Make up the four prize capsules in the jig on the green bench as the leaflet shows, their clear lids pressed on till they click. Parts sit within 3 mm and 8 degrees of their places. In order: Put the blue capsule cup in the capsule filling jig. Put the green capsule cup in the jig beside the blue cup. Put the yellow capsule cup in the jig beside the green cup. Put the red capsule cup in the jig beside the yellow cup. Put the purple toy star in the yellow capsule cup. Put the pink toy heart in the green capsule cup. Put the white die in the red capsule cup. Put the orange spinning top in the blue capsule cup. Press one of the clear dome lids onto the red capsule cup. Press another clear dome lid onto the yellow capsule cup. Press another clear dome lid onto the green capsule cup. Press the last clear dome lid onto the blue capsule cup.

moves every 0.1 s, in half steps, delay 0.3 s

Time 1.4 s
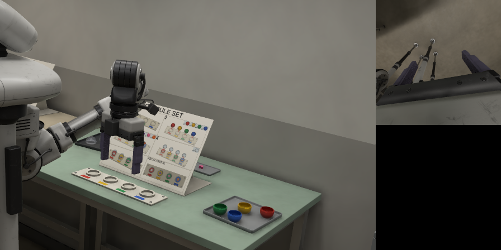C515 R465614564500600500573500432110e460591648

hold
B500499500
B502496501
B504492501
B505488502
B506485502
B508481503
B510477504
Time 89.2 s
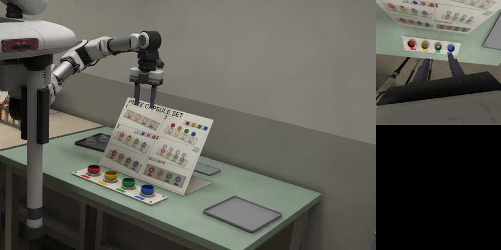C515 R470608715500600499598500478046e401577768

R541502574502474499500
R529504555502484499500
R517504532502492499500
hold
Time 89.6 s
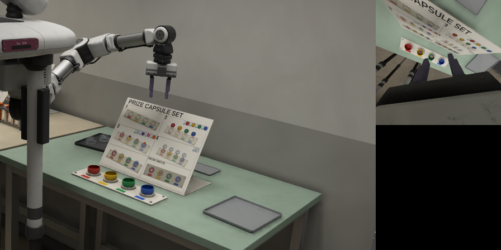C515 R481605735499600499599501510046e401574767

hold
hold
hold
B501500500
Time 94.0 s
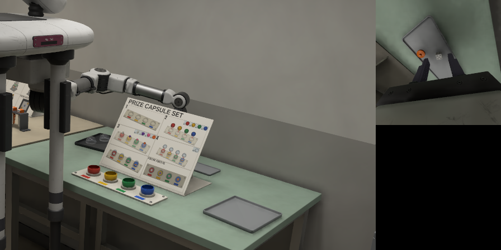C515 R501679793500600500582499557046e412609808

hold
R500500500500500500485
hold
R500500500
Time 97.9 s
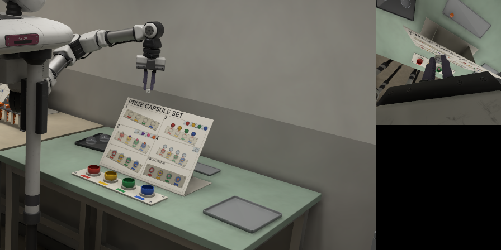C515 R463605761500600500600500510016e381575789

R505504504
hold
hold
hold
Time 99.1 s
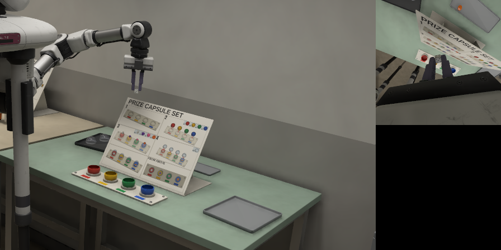C515 R457606758500600500600500509016e375575787

R458582453500526500500
R451594448498532501500
R447598446498536501500
R449598444498538501500
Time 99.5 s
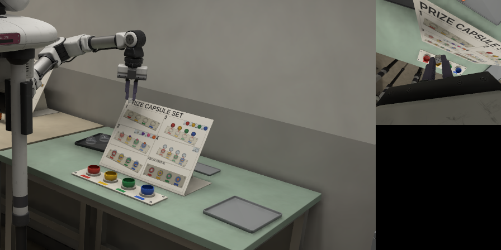C515 R451616752500600501600500501016e372580790

R447598443498540501500
R449598444500538500500
R451594448500534500500
R454588453498530501500
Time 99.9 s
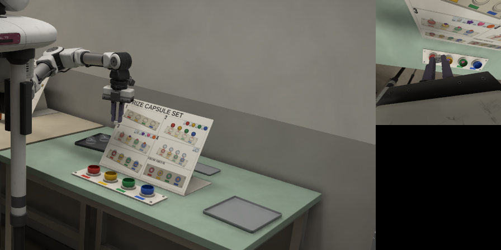C515 R440637740500600501597500474016e369591795

R463576461498522501500
R473562470500514500500
R483544482500510500500
R492528491
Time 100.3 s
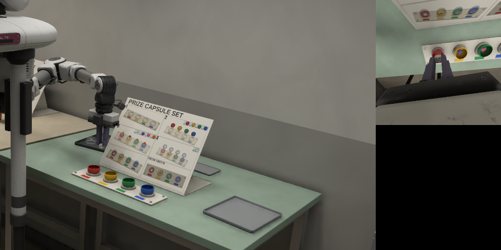C515 R429658729500600501587500450016e370601797

R496514498
hold
hold
hold
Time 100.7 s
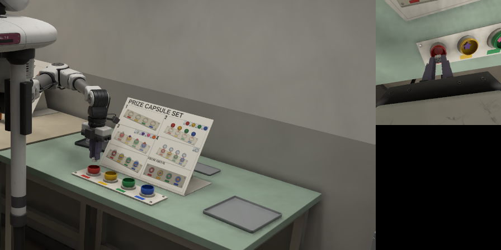C515 R425669724500600501582500443016e372606797

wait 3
R502520499500502500496
R502538499499502498509
R500532500
R500516500
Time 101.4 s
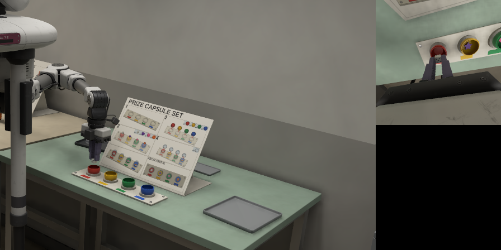C515 R425669724500600500582500443016e371606797

R500508500
hold
R500500500
hold
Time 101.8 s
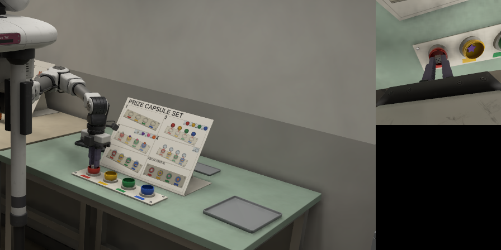C515 R425675724501600500582499443016e372609797

hold
hold
R500500500500500500512
hold
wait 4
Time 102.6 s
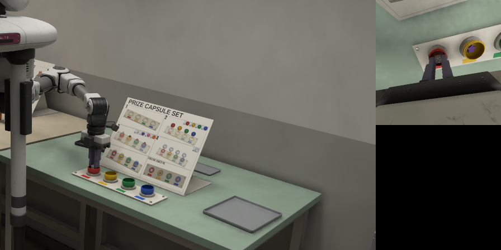C515 R425676724501600500582499443021e372609797

hold
hold
R500480500
R500456500
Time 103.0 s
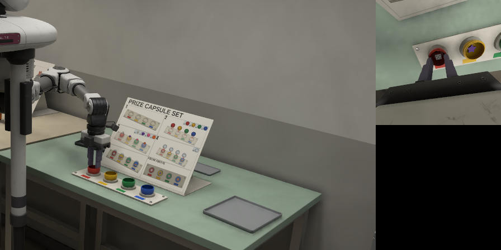C515 R425676724501600500582499443028e372609797

R501434502
R502418503
R504398502
R506384506
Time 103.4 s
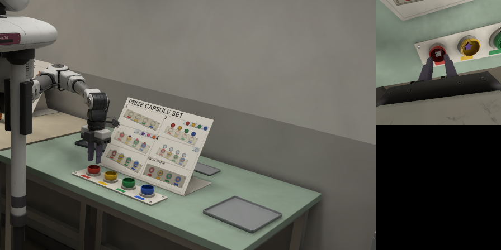C515 R425667724501600500582499443028e371605797

R506378510e495456491
R508378514499496503518e494452490
R513380518498470501500
R519384524500440500500
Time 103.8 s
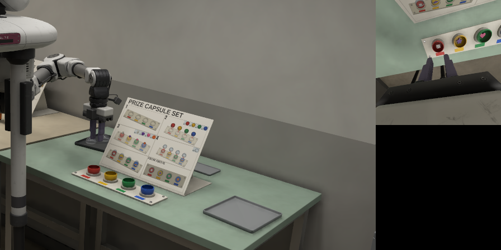C515 R426643726501600500582499443028e369594796

R523394531501422502500
R527408538501414502500
R535428547500410500500e486454480
R539446554500410500500e497474488
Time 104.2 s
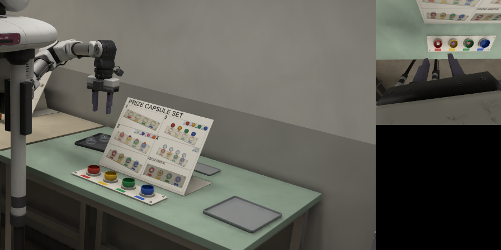C515 R429621729501600500595499469046e366583793

R545470564500412500500e507494496
R550488568500412500500e510496497
R554498572500412500500e514498496
R557500576502414499500e522504498
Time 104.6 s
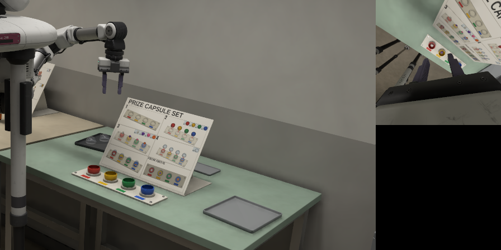C515 R437606740500600500594500535046e363572788

R555502577502422499500e523500496
R553504573502432499500e523492491
R545502560502450499500
R534500545502468499500
